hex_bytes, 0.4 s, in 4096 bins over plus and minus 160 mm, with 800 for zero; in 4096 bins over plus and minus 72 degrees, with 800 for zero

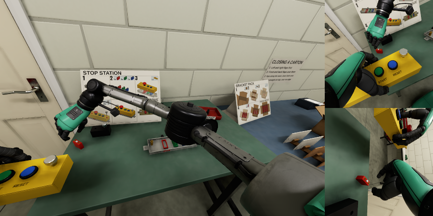R -341 339 315, -46 87 20, -39 0 -92, 18, tips 15 24 125, 15 69 126, 6 43 75, -10 40 67, -21 39 60. L -331 287 120, 30 95 6, 20 -1 -98, 68, tips 15 -5 125, 21 -88 125, 4 -88 126, -13 -87 122, -27 -90 108. Base. Camera 1299, 3 53 85, 100 -5 0

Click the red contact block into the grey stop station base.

8DC8179978137F282ED4B80080080080080080080080080080080080080080080080080080080080080071D8007F2800800800800800800800800800800800800800800800800
